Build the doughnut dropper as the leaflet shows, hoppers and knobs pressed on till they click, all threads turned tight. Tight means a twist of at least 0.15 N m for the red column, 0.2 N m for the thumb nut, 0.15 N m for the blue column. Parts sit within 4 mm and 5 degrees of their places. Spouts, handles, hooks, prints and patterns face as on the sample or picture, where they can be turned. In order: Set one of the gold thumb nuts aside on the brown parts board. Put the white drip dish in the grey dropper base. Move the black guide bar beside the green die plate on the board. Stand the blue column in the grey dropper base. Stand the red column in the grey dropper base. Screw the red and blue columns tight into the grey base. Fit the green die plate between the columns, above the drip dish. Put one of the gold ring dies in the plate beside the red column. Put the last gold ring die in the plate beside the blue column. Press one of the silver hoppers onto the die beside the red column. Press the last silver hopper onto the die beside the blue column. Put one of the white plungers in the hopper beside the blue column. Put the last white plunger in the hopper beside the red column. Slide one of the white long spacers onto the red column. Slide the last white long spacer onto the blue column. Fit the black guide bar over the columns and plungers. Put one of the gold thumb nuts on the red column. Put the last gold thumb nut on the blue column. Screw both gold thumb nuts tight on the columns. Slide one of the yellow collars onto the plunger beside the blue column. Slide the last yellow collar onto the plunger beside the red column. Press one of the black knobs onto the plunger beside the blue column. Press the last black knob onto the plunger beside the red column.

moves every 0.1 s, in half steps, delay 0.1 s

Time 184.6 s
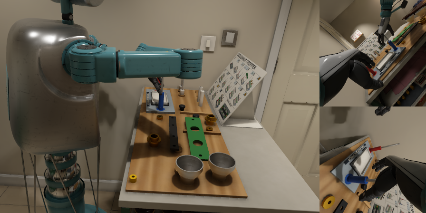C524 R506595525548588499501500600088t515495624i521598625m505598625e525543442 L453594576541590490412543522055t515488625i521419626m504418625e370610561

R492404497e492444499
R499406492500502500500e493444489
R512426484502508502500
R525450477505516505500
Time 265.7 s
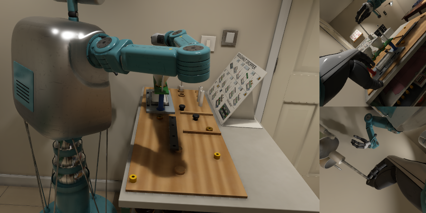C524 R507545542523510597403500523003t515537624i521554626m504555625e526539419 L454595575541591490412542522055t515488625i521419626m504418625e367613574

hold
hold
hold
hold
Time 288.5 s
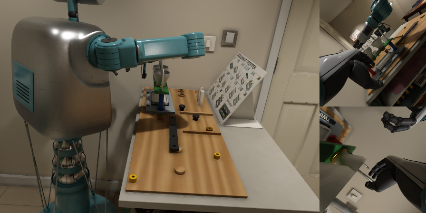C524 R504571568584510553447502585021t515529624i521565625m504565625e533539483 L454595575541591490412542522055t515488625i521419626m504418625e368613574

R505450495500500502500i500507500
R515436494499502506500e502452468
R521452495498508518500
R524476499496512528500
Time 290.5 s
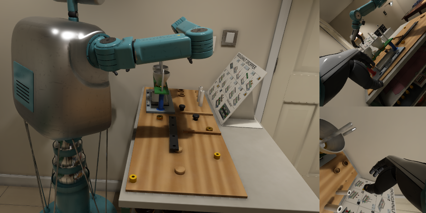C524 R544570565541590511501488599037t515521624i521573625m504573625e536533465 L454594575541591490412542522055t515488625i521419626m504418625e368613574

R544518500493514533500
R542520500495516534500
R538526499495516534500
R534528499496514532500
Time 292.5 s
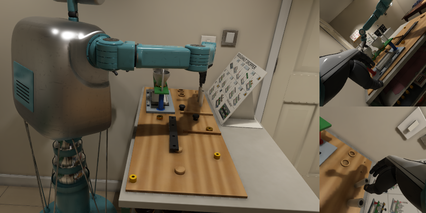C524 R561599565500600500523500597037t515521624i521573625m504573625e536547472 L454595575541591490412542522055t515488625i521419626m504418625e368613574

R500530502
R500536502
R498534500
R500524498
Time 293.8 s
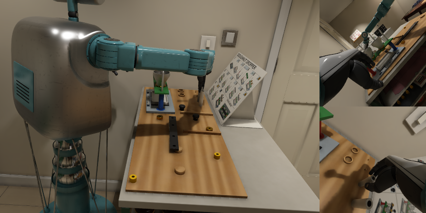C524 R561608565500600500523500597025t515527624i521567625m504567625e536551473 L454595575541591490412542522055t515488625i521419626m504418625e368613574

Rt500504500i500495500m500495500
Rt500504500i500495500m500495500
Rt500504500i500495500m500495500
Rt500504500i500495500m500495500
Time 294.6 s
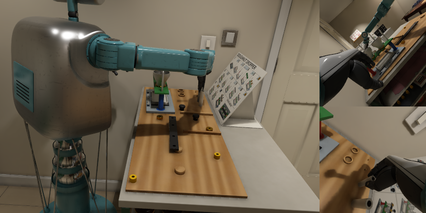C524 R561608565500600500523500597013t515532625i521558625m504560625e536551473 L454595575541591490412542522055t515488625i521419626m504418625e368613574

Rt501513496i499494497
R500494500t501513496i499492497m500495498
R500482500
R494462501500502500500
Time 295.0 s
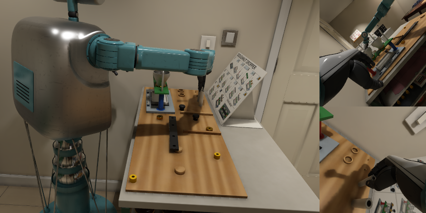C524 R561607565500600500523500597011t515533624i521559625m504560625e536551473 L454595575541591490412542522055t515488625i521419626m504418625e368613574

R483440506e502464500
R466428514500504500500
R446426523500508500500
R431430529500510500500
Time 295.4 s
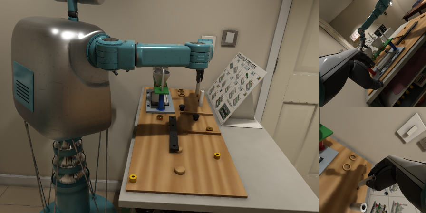C524 R555595567500600500525500597011t515533624i521559625m504560625e536545472 L454594575541591490412542522055t515488625i521419626m504418625e367613574

R427430530500510500500t501514495i499491497
R427430530500510500500t502516494i499489496m501494497
R427430530500510500500t502518493i499488495m501493497e486454530
R427430530500508500500e482448532
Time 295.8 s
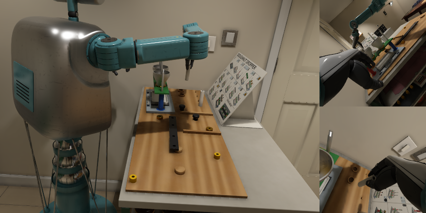C524 R540579573500600500533500595011t515534624i521559625m504560625e534537477 L454595575541591490412542522054t515488625i521419626m504418625e367613574

R427430528500508500500t501514496i500490497m501494498e479452537
R427430528500510502500t501513496i500492497m500495498
R429432531500510502500t501512496
R429432531500510500500i499492497m500495498
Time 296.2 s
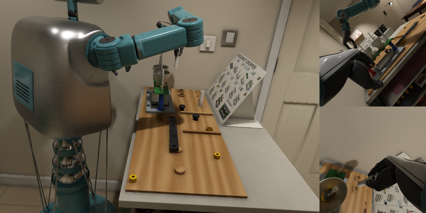C524 R524564579500600500539500592011t515533624i521558625m504560625e530526484 L454595575541591490412542522054t515488625i521419626m504418625e367613574

R427430530500510500500
R429440529500510500500
R436458526500508500500e460466541
R455484518500506500500e472478525
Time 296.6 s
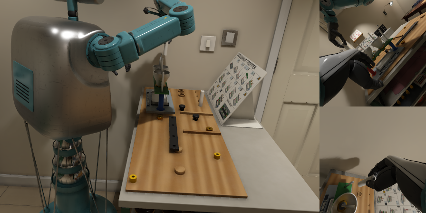C524 R509551586500600500546501589011t515533624i521559625m504560625e522517494 L454595575541591490412542522055t515488625i521419626m504418625e367613574

R479510509
R496518501
hold
hold
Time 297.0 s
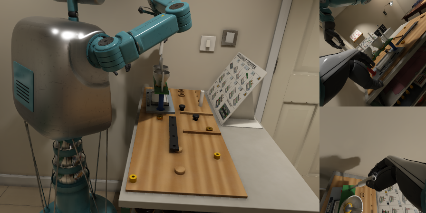C524 R505552587500600500547500588011t515533624i521559625m504560625e519516498 L454594575541591490412542522055t515488625i521419626m504418625e367613574

hold
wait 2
R500502500500500498500
R498508500501500496500
R496510501501500496500
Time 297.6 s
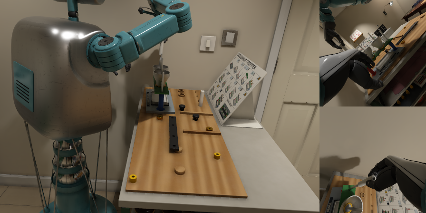C524 R505552587500600500547500588011t515533624i521559625m504560625e519516497 L454594575541591490412542522055t515488625i521419626m504418625e367613574

R498512502501500496500
R498512500
R500512500
R500510500
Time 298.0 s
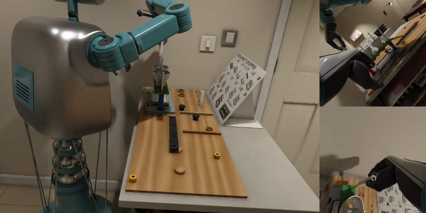C524 R504555587503600500547499588011t515533624i521559625m504560625e519516498 L454595575541591490412542522055t515488625i521419626m504418625e367613574

R500510500
R500510500
R500512500
R500512500
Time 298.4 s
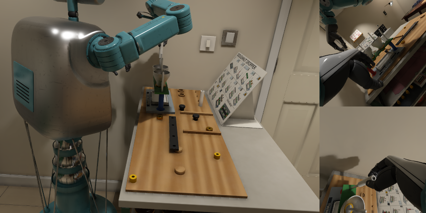C524 R504557587503600500547499588011t515533624i521559625m504560625e519517498 L454595575541591490412542522055t515488625i521419626m504418625e367613574

R500510500
R500510500
R500508500
R500506500
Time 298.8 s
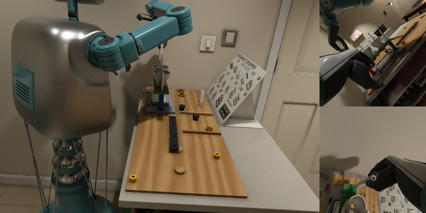C524 R504560587503600500547499588011t515533624i521559625m504560625e520519498 L454594575541591490412542522055t515488625i521419626m504418625e367613574

R500504500
hold
hold
R500510500
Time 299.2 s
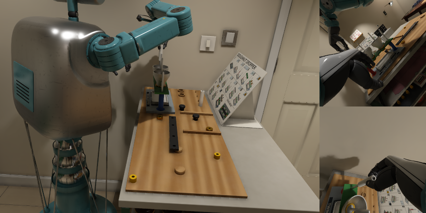C524 R504560587503600500547499588011t515533624i521559625m504560625e520519498 L454595575541591490412542522055t515488625i521419626m504418625e367613574

R500524498
R500542498
R500556500e506516501
R500562502
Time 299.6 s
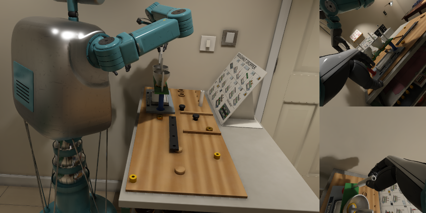C524 R504567587503600500547499588011t515533624i521559625m504560625e521522498 L454595575541591490412542522055t515488625i521419626m504418625e367613574

R500562500
R500552500t500512497i500493498
R500540500
R500526500
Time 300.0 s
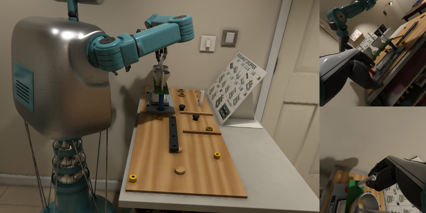C524 R504578587503600500547499588011t515533624i521559625m504560625e522526499 L454595575541591490412542522055t515488625i521419626m504418625e367613574

R500518500
hold
hold
Rt501510497i499494498
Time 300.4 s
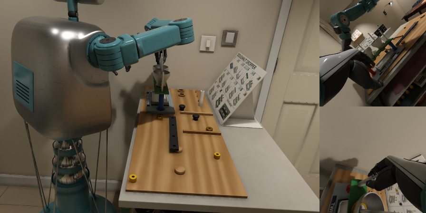C524 R504582587503600500547498588012t514533624i521559625m504560625e523528499 L454594575541591490412542522055t515488625i521419626m504418625e367613574

R500502500t500503499i500498499m500498499
Rt500499500i500501500m500501500
R500500500t500499500m500502500
Rt500498500i500502500m500502500
Rt500498500i500503500m500503500
Rt500494500i500507500m500506500
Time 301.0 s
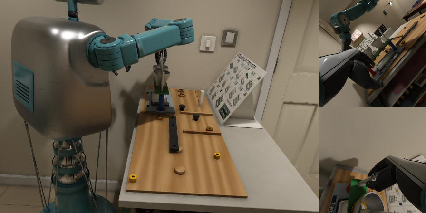C524 R504582587503600500547499588016t514531624i521561625m504563625e523528499 L454595575541591490412542522055t515488625i521419626m504418625e367613574

Rt501492500i500509500m500508500
Rt501494500
hold
R500498500i500502500
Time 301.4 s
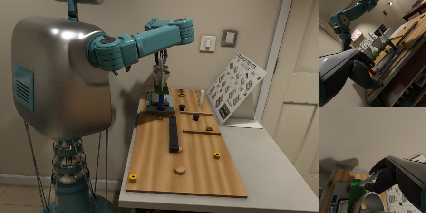C524 R504582587503600500547499588031t515524624i522569625m504570625e523528499 L454594575541591490412542522055t515488625i521419626m504418625e367613574

R500486500t500497500i500503500m500503500
R506474499
R531472494500504500500
R562478490500506500500
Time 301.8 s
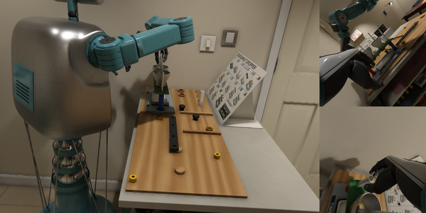C524 R507578587503600500548499588036t515521624i522572625m504573625e523527498 L454594575541591490412542522055t515488625i521419626m504418625e367613574

R587498486500508502500e521504466
R599518481500510502500e523514467
R603526474500512500500e526522459
R601530467500512500500e524520459
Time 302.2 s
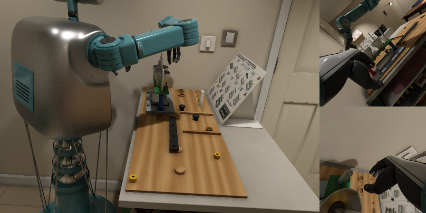C524 R524579584502600500553499585037t515521624i522572625m504573625e527528492 L454595575541591490412542522055t515488625i521419626m504418625e367613574

R597530455500512500500
R591528442500512500500
R580528430500510502500
R571530421500510502500
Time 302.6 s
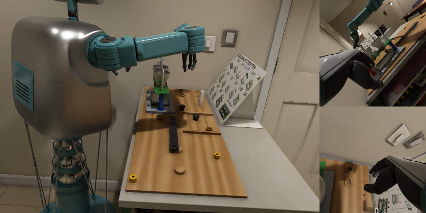C524 R546586571501600500561500579037t515521624i522572625m504573625e534534478 L454595575541591490412542522055t515488625i521419626m504418625e367613574

R562528416500512500500e518514424
R556528413500512500500e513510421
R546534428500508500500e509516437
R536542446500506500500e504518454
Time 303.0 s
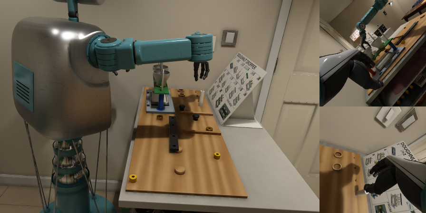C524 R559592554501600500567499574037t515521624i522572625m504573625e537537462 L454594575541591490412542522055t515488625i521419626m504418625e368613574

R520544470
R508532489
R500520498
hold
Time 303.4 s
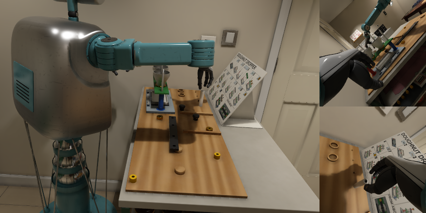C524 R561600550501600500568500573037t515521624i522572625m504573625e537540459 L454595575541591490412542522055t515488625i521419626m504418625e367613574

hold
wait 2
R498506502500500502500
R496516501
R498530502
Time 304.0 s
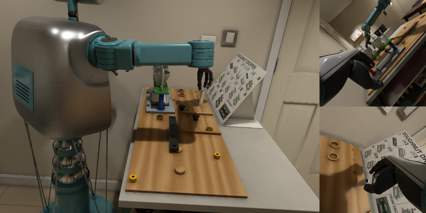C524 R561601550500600500568500573037t515521624i522572625m504573625e537541460 L454594575541591490412542522055t515488625i521419626m504418625e367613574

R498536502
R500532500
R500522500
R500512500
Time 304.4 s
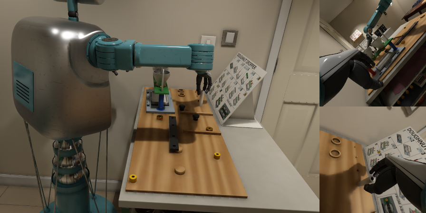C524 R561607550500600500568501573037t515521624i522572625m504573625e537544460 L454595575541591490412542522055t515488625i521419626m504418625e367613574

hold
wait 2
Rt500506500i500496500m501495500
hold
Ri500496500m500495500
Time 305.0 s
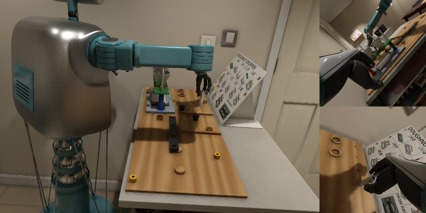C524 R561608550500600500568500573036t515522624i522572625m504572625e537544461 L454594575541591490412542522055t515488625i521419626m504418625e367613574

Rt500505500i500496500m500495500
Rt500504500i500496500m500495500
Rt500504500i500496500m500495500
Rt500504500i500496500m500495500
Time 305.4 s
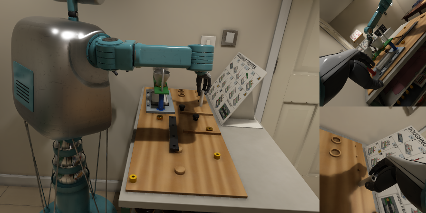C524 R561608550500600500568500573021t515529624i522566625m504565625e537544461 L454595575541591490412542522055t515488625i521419626m504418625e367613574

Rt500504500i500496500m500495500
Rt500504500i500496500m500495500
Rt500499500i500496500m500499500
Rt500499500i500495500
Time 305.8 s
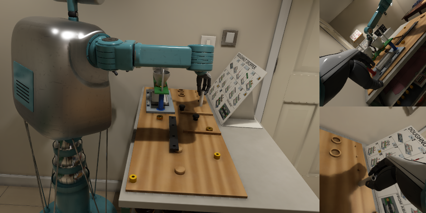C524 R561608550500600500568500573015t515532625i522562625m504561626e537544461 L454595575541591490412542522055t515488625i521419626m504418625e367613574

Rt500506498i499498499m500498499
Rt501515496i499495498m500495498
R500500500t502517495i499495497m500494498
R500494500i500493498
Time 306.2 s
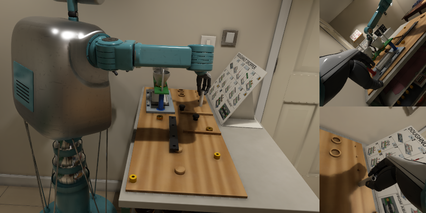C524 R561608550500600500568500573012t515533624i521560625m504560626e537544461 L454595575541591490412542522055t515488625i521419626m504418625e367613574

R500482500t501513496
R496462497500502500500
R487440494500504500500i499493497e499470492
R470428486500510500500e498464484
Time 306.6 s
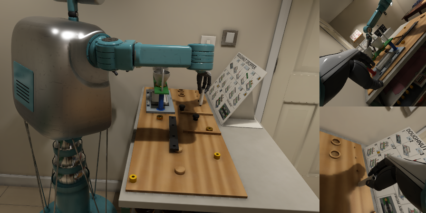C524 R560604550500600500569500573011t515534624i522560625m504560626e537543460 L454595575541591490412542522055t515488625i521419626m504418625e367613574

R449426477500516500500e497466479
R435428471500518500500t501514496i499493498m501493497e495464477
R432428468500520500500t501516495i500491498
R432430467500520502500t501518494i500490497m501492497
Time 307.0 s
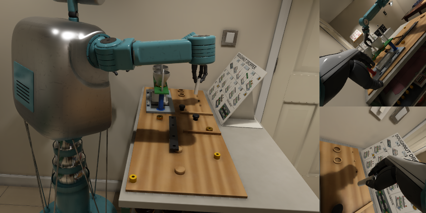C524 R551589545500600500575500566011t515534624i521560625m504560626e536535455 L454594575541591490412542522055t515488625i521419626m504418625e368613574

R432430468500520502500t501518493i500489496m500491496
R432430468498520502500i499490496
R430430468498520500500
R430430468498520500500e486450510
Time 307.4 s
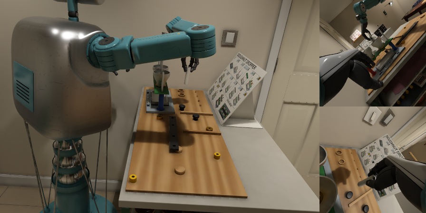C524 R536574538500600501584500554010t515534624i522559625m504560626e535528453 L454595575541591490412542522055t515488625i521419626m504418625e367613574

R430428468498520502500
R430428468498520502500
R429430470500520502500
R433440471500518500500e468434510
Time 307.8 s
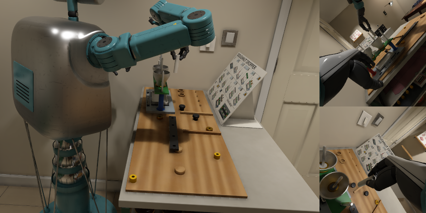C524 R519557530500600500592500539010t515534624i521559625m504560626e531515457 L454595575541591490412542522055t515488625i521419626m504418625e367613574

R441458474498516500500e461426503
R456484480498512502500e470446500
R479508491e488480502
R494518499500502502500t500512497i499494498m501493497
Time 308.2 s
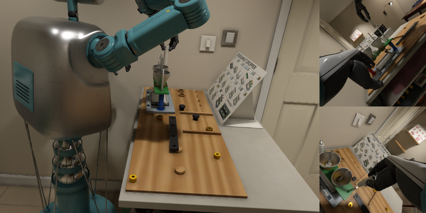C524 R509550525500600500595500530010t515534624i521559625m504560626e525505457 L454594575541591490412542522055t515488625i521419626m504418625e367613574

R500512500
hold
Rt501513496
hold
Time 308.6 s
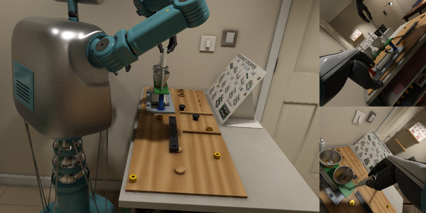C524 R508552525499600500596501529011t515534625i521559625m504560626e525505457 L454594575541591490412542522055t515488625i521419626m504418625e367613574

hold
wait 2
R500504502498500500500
R500510502494500497500
R500512502494500497500
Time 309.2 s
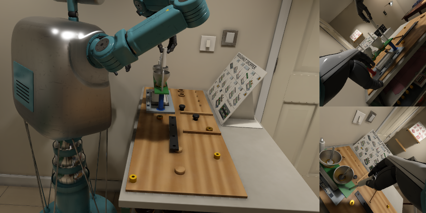C524 R508552525499600500596501529011t515534624i521559625m504560626e525505457 L454594575541591490412542522055t515488625i521419626m504418625e367613574

R498512502
R500512500
R500510500
R500510500
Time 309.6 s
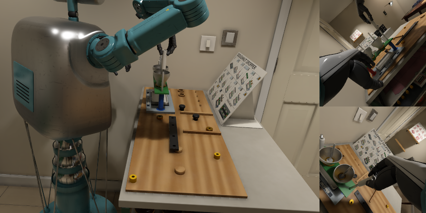C524 R508555525501600497596500529011t515534624i521559625m504560626e526505459 L454595575541591490412542522055t515488625i521419626m504418625e367613574

R500512500
R500512500
R500510500
R500510500
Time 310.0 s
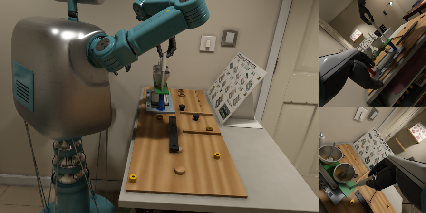C524 R508557525500600497596500529011t515534624i521559625m504560626e526506460 L454595575541591490412542522055t515488625i521419626m504418625e367613574

R500510500
R500510500
R500508500
hold
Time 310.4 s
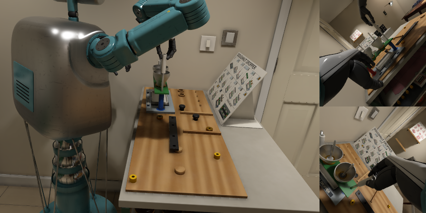C524 R508560525500600497596500529011t515534624i521559625m504560626e527507460 L454595575541591490412542522055t515488625i521419626m504418625e367613574

hold
hold
R500510500
R500524500
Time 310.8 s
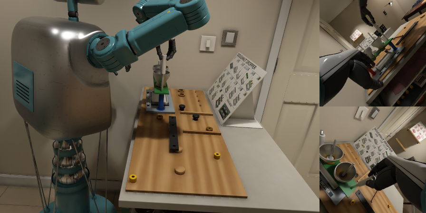C524 R508560525500600497596500529011t515534624i521559625m504560626e527507460 L454594575541591490412542522055t515488625i521419626m504418625e367613574

R500542500
R500556500
R500564500e510520515
R500562500e508520517
